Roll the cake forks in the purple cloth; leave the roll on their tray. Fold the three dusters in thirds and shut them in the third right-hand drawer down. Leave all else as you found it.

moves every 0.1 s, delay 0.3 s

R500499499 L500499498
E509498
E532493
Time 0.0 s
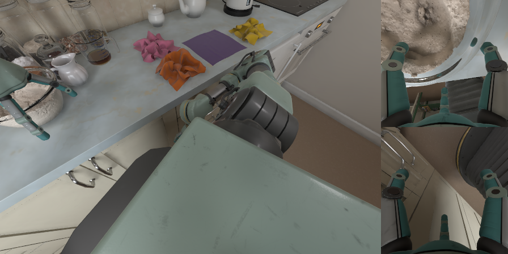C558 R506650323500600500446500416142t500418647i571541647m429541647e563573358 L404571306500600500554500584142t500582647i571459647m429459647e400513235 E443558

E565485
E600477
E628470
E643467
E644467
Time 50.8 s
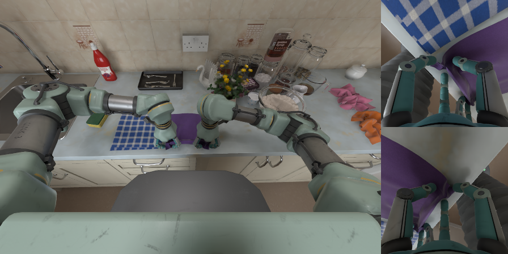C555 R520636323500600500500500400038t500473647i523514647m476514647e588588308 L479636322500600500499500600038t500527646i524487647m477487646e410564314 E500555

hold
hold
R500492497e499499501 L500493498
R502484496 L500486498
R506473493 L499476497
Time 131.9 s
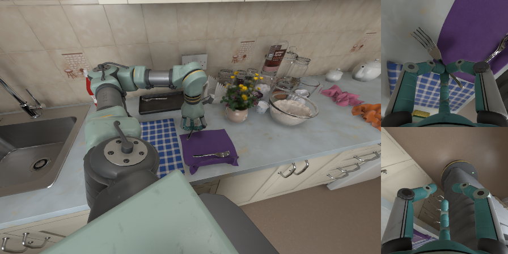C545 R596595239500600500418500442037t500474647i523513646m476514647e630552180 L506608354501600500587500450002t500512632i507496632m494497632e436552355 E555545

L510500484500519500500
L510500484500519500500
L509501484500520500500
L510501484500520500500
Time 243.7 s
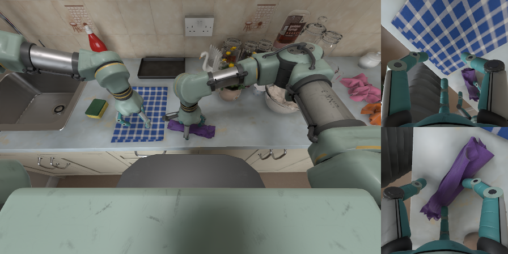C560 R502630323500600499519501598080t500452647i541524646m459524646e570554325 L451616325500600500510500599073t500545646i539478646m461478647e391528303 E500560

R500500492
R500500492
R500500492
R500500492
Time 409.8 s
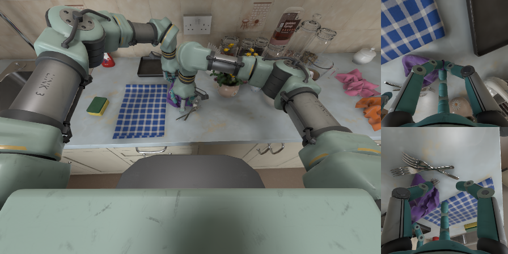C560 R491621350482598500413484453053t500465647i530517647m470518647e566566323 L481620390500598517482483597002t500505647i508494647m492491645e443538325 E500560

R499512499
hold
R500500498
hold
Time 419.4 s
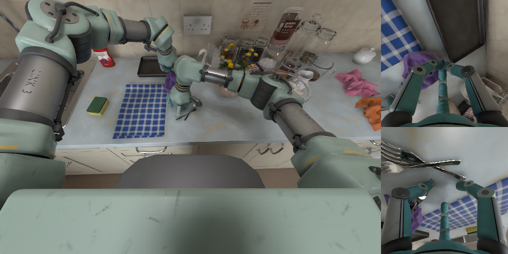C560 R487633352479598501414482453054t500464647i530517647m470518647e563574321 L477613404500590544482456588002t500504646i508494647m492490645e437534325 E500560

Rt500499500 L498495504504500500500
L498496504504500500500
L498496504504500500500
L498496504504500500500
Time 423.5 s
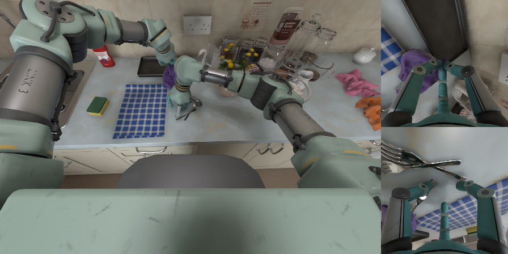C560 R487633352479598501414482453053t500466647i530517647m470518647e563574321 L475609411500582557483444581002t500504647i508494647m493491644e435534324 E500560

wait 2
L503498499
L507498499
L513498499
L517497500
L519497500
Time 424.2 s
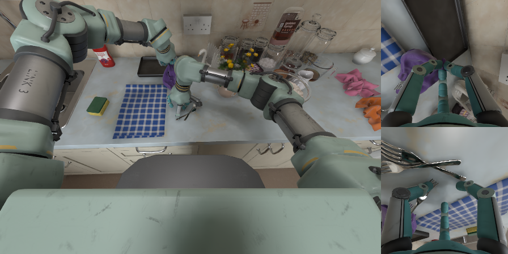C560 R487633352480598501414482453053t500465647i530517647m470518647e563574321 L476609411500582557483444581002t500504646i508494647m493491644e436534324 E500560

Rt500498500 L520497500
L519497500
L520497500
L519498500501502502500
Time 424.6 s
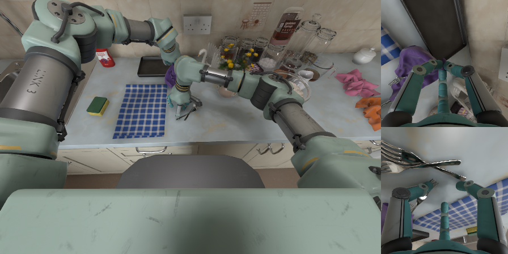C560 R487633352479598501414482453053t500465647i530517647m470518647e563574321 L483609411500582557483444581002t500505647i508494647m493491644e441534325 E500560

L520499500501505504500
L519501501501508506500
L519502501500509507500m531523468
L516502500500509506500
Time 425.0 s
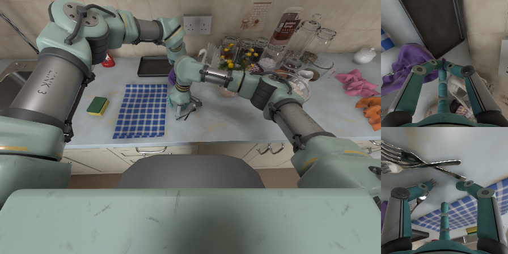C560 R487634352479598501414482453053t500465646i530517647m470518647e563574321 L489608412500582558485443581002t500504646i508494647m493491644e448536325 E500560

Rt500499501 L512501500500507505500
hold
hold
L500498498
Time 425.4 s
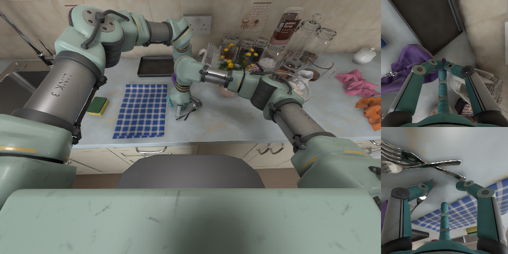C560 R487634352479598501414482453053t500465646i530517647m470518647e563574321 L495609413500582557498443582002t500505647i508494647m493491644e454538325 E500560

hold
hold
hold
R500499498
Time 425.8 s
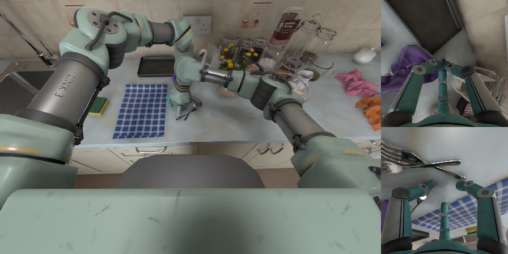C560 R487633352479598501414482453053t500466647i530517647m470518647e563574321 L495610413500582557500443582002t500504647i508494647m493491644e455538325 E500560

R500497498
R500495499
R500493499
R500492499t500499500
R500493498
R500495499t500500499
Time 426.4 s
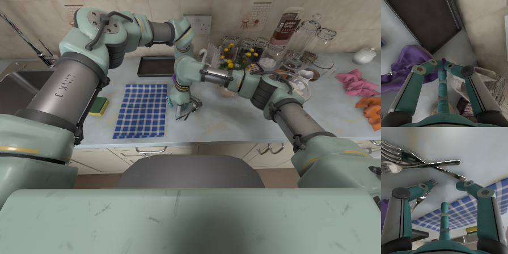C560 R487633352479598500414482453054t500465647i530517647m470518647e563574321 L495610413500582557500443582001t500504646i508494647m493491644e455538325 E500560

Rt500501500
Rt500501500
Lm531523469
R500498498
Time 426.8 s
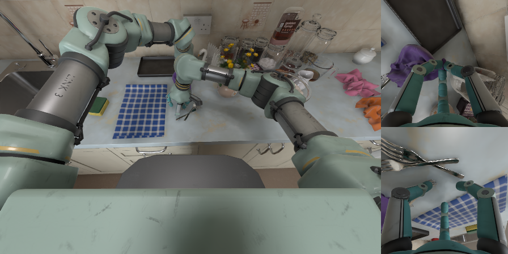C560 R487631352479598500414482453054t500464647i530517647m470518647e564573321 L495610413500582557500443582002t500504647i508494647m493491644e455538325 E500560

hold
hold
hold
hold
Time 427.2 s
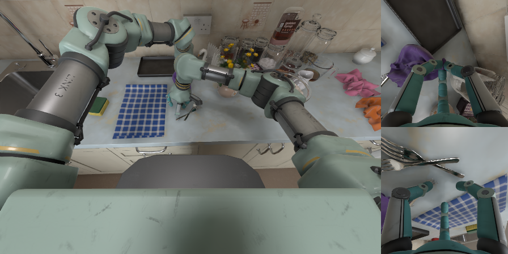C560 R487631352479598500414482453053t500465647i530517647m470518647e564573321 L495610413500582557500443582002t500504646i508494647m493491644e455538325 E500560

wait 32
L496499497501500500500
L492500496502499499500
L486502496503497498500
L482503495503496497500
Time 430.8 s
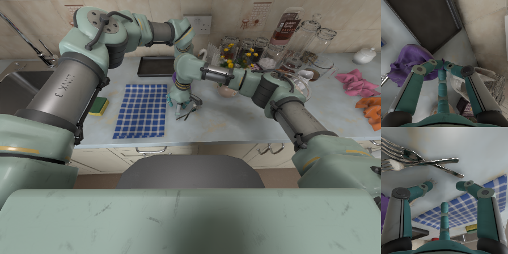C560 R487631352479598500414482453053t500465647i530517647m470518647e564573321 L495610413500582558499442582002t500504646i509494647m494491644e455538325 E500560

L479503495504496497500
L478503495504496496500
L479503495504496496500
L479504495504495496500
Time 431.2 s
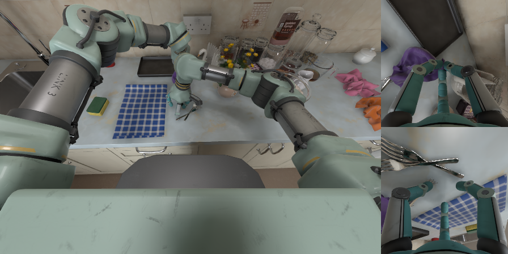C560 R487631352479598500414482453053t500465647i530517647m470518647e564573321 L489611412500579561494439579002t500504646i509494647m494491644e448537325 E500560

L479504495504495497500e480508499
L480503495504496497500e480509499
L483503495503497497500
L487501496503497498500
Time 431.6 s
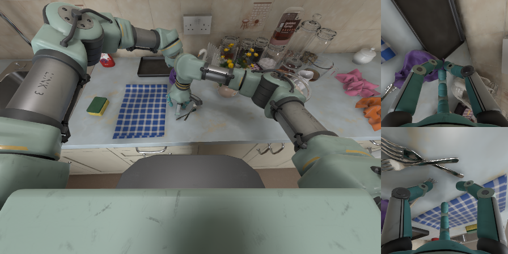C560 R487631352479598500414482453053t500465647i530517647m470518647e564573321 L483612411500576564488436576002t500504646i509494647m494491644e440536325 E500560

L492501497
hold
L500499498500500500500
L501498498
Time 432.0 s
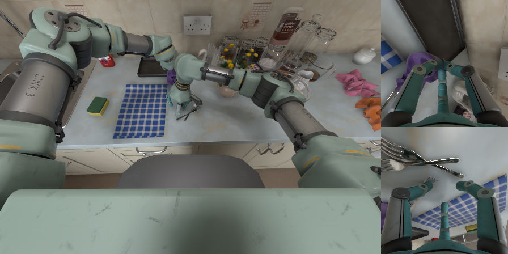C560 R487631352479598500414482453053t500465647i530517647m470518647e564573321 L478614411500574567483434573002t500504646i509494647m494491644e435538324 E500560

hold
hold
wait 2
R500499500
R499499501
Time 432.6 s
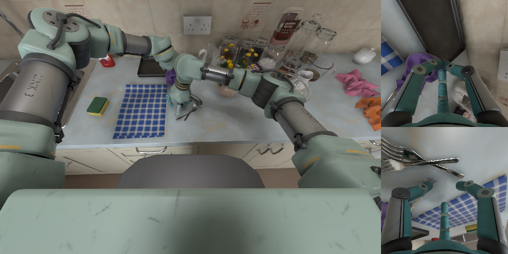C560 R487631352479598500414482453053t500465647i530517647m470518647e564573321 L477614411500574567483434573002t500504646i509494647m494491644e434538324 E500560

R498500502
R497500503
R498500503
R498500503
R499500502
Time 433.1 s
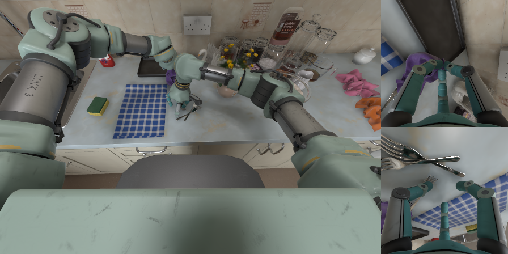C560 R487632353479598500414482453053t500465647i530517647m470518647e563573321 L477614411500574567483434573002t500504646i509494647m494491644e434538324 E500560

R499501501
R499502500
R500504499
R500504498
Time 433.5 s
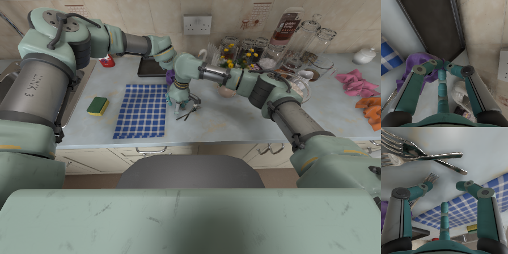C560 R486632354479598500414482453053t500465647i530517647m470518647e561573321 L477614411500574567483434573002t500504646i509494647m494491644e434538324 E500560

R501504498
R501504498
R500506498
R500507498
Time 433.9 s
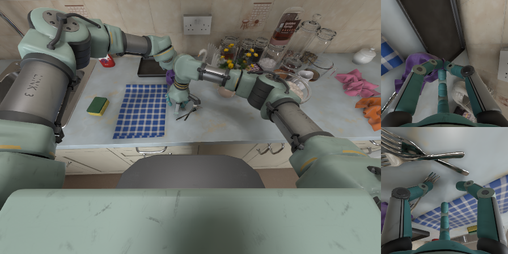C560 R486633354479598501414482453053t500466646i530517647m470518647e561574321 L477614411500574567483434573001t500504646i509494647m494491643e434538324 E500560

R500498499
R500498498
Rt500497501
hold
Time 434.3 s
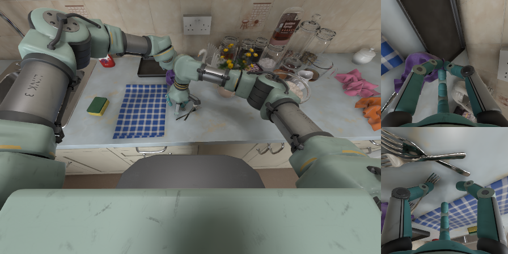C560 R486634355480598501414483453052t500467646i530517647m470518647e560574322 L477614411500574567483434573001t500504646i509494647m494491643e434538325 E500560

hold
hold
Rt500498501
R500500498
R500501498
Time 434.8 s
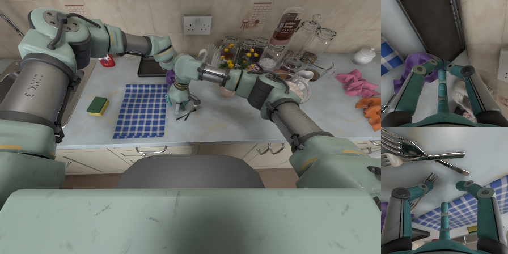C560 R486633354479598501414482453053t500465647i530517647m470518647e561574321 L477614411500574567483434573001t500504646i509494647m494491643e434538324 E500560

R500503498
R500504498
R500505498
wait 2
Rt500497501
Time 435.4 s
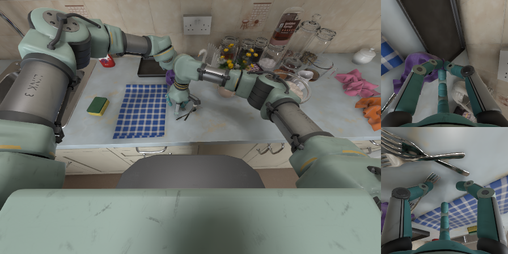C560 R486634355479598501414482453053t500466646i530517647m470518647e561574322 L477614411500574567483434573001t500504646i509494647m494491644e434538325 E500560

hold
Rt500496501 L499499501
L498499504
L498499505501500500500
L498499505
Rt500496502 L498499505
L498499506
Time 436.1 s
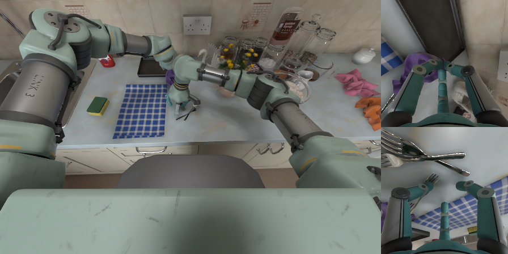C560 R486634355480598501414483453053t500466646i530517647m470518647e561574322 L477614412500574567483434573001t500504646i509494647m494491644e435539325 E500560

L498499506501500500500
L498499506
L497499505
Rt500495502 L497499505
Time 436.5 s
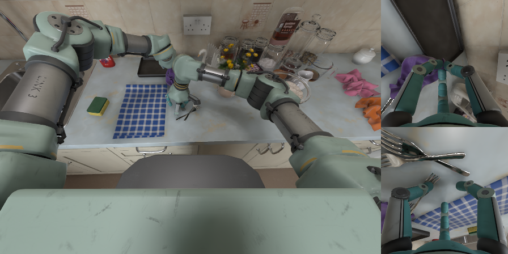C560 R486634355480598501414483453053t500466646i530517647m470518647e560574322 L476614414500574568483433573001t500504646i509494647m494491644e436540325 E500560

L497499505501500500500
L498499505
L498499505
L498499505
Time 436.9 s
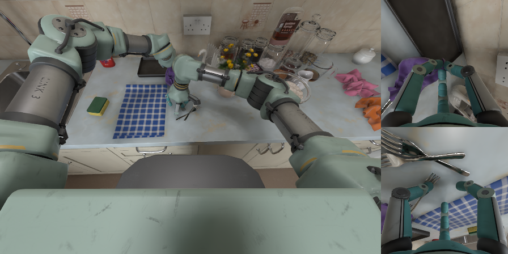C560 R486634355480598501414483453053t500466647i530517647m470518647e560574322 L475614417500573568483433572001t500504646i509494647m494491644e436541325 E500560

L498499506501500499500
L498499506
L498499505
L498499505501500500500
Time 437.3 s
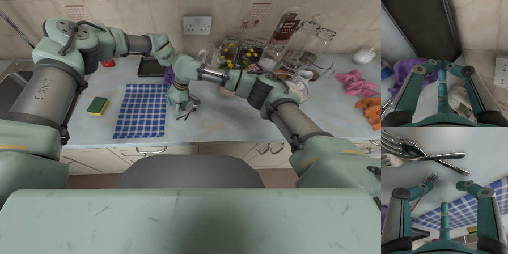C560 R486633355480598501414483453053t500466647i530517647m470518647e560574322 L474614419500573569483432572001t500504646i509494647m494491643e437543325 E500560

L498499505
Rt500495501 L498499505
L498499505
L498499505501500500500
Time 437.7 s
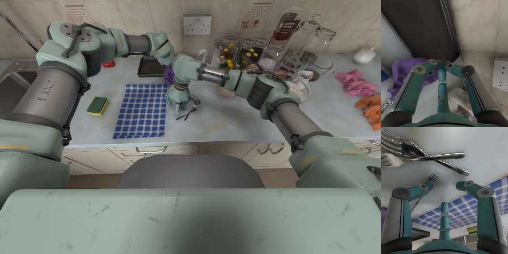C560 R486633355480598501413483453053t500466647i530517647m470518647e560574322 L474614422500572569483432571001t500504646i509494647m494491643e438544326 E500560

L497499505
Rt500495502 L497499505
L497499505501499500500
L498499505
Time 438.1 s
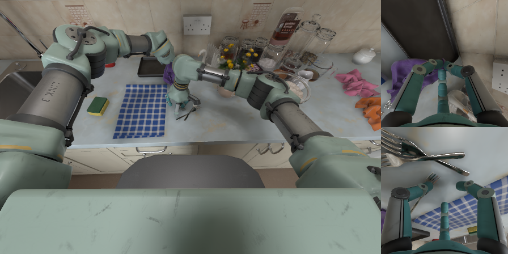C560 R486634354480598501414483453053t500465646i530517647m470518647e560574322 L473614424500571570483431570001t500504646i509494647m494491643e440546326 E500560

L498499504
L499499503
hold
Rt500494502
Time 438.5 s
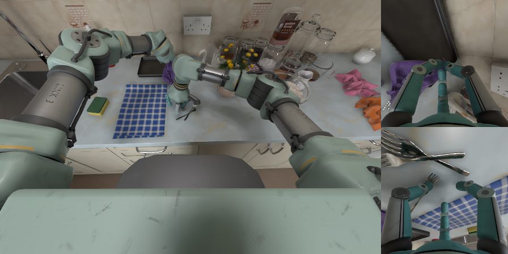C560 R486634354480598501414483453053t500465647i530517647m470518647e560574322 L472614427500571571482431570001t500504646i509494647m494491643e441548326 E500560

hold
hold
hold
hold
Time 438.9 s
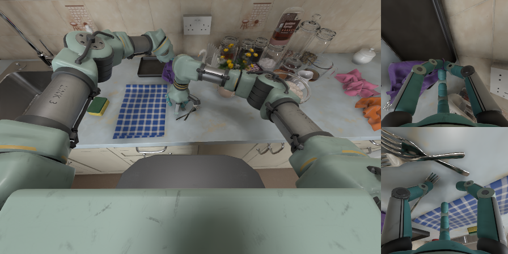C560 R486633354480598501414483453053t500465647i530517647m470518647e560574322 L472614427500571571482430570001t500504646i509494647m494491643e442549326 E500560

hold
hold
Rt500495501
hold
hold
hold
hold
hold
Rt500495502
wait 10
Rt500496502
hold
Rt500496501
hold
hold
hold
hold
hold
hold
R501501498 L500494495
R502498498 L501489492
R502495498 L501485490499500500500
R503492497499500501500 L501484489
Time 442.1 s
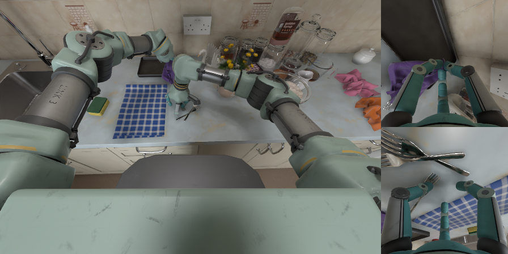C560 R486634354480598501414483453053t500466646i530517647m470518647e560574322 L472614427500571571482431570001t500504646i509495647m494491643e442548326 E500560

R503489497499500501500t500498501 L501484488
R503488497t500501500 L501484488
R502487498t500503499 L501484488499501500500
R502488498t500503499 L501484488
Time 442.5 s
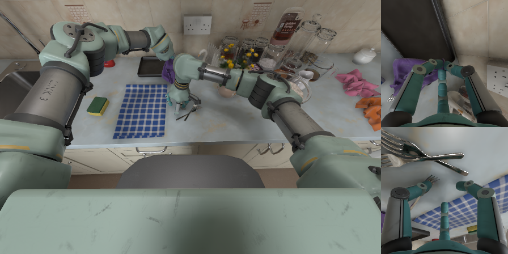C560 R487632353479598500414482453056t500462648i530517647m470518647e562573321 L472609424500571570482431570001t500504646i509495647m494491643e438542325 E500560

R502488498 L501484489
R503489498499500500500 L501484489499500500500
R503489498 L502484489
R505489497499501501500 L502484489498500500500
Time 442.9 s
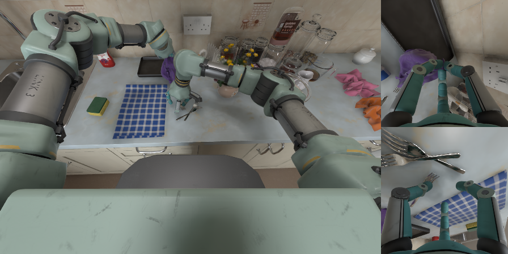C560 R487628353479598500414481453054t500465647i530517647m470518647e563570322 L473604420500572569483432571001t500504646i509495647m494491643e435537324 E500560

R515489493499505501500 L503484486498499499500
R527490489499509500500 L504483483497499498500
R536490485499512499500 L505483480497499497500e496483497
R539490483499513499500 L506482479497499497500e495483496
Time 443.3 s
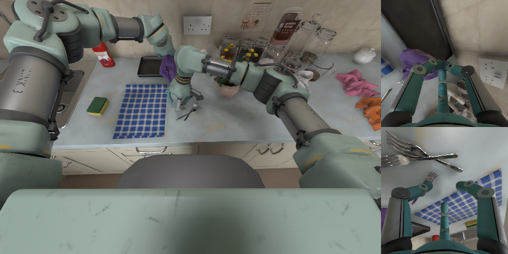C560 R490624352478598499413480456054t500465647i530517647m470518647e566568323 L473599417500573568482433572001t500504646i509495647m494491643e433532323 E500560

R539490483499513499500 L505483479496499498500
R539490484499513500500 L504483479496498498500
R538491485498513500500 L504483479496499497500
R538491485498513499500 L504484479496498497500
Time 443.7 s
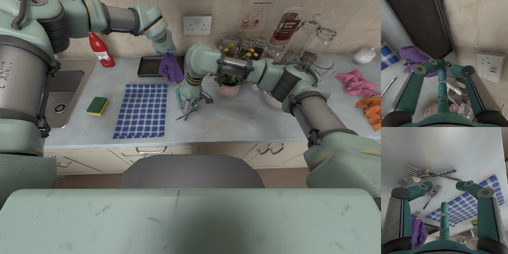C560 R503621347479598502407481470054t500465647i530517647m470518647e579565321 L475593410502576565479437575001t500504646i509495647m494491643e429525322 E500560

R538491484498513499500 L504483479497499497500
R537490484499513499500 L505483480497498497500
R538490484499513499500 L505482480497499497500
R536491485499513499500 L505484480496499497500
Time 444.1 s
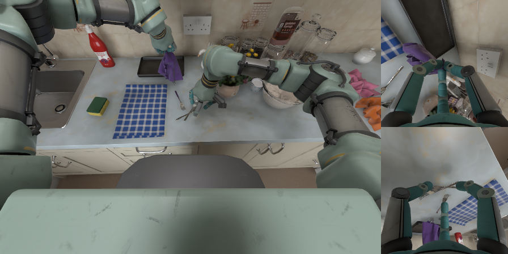C560 R515619343480598503403481484054t500465647i530517647m470518647e593562317 L476589404503578562476440577001t500504646i509494647m494491643e427520320 E500560

R525494489499509499500 L502488486
R512496494 L501494492
R502498498
hold
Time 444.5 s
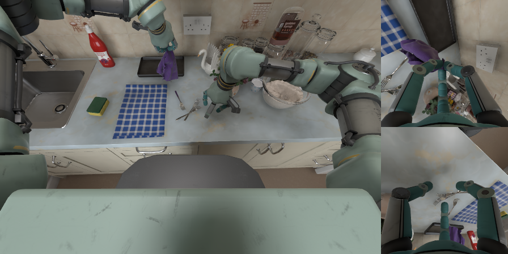C560 R527616338481598505402481499054t500465647i530517647m470518647e604558312 L478583398505581559473444579001t500504646i509495647m494491643e424515318 E500560

hold
hold
hold
hold
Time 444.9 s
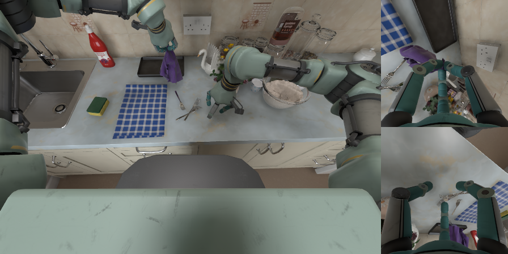C560 R528616338482598505402482500054t500465647i530517647m470518647e605558312 L478583398505581559473445579001t500504646i509495647m494491643e424515317 E500560

hold
hold
hold
hold
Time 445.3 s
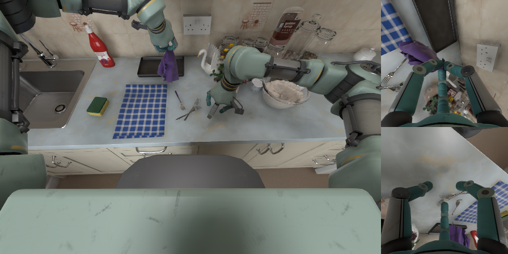C560 R528616338482598505402482499054t500465647i530517647m470518647e605558312 L478583398505581559473445579001t500504646i509494647m494491643e424515318 E500560

hold
hold
hold
hold
